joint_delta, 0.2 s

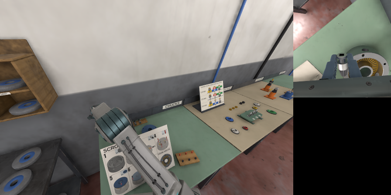R joints -52 49 -18 73 15 60 134, 523 420 147, 0 0 -100, 98 -19 0, 21. Torso joints 600. Base. Camera 12 144 773, 85 -6 -53, -7 -100 0

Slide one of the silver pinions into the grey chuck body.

R494510499503505487516479
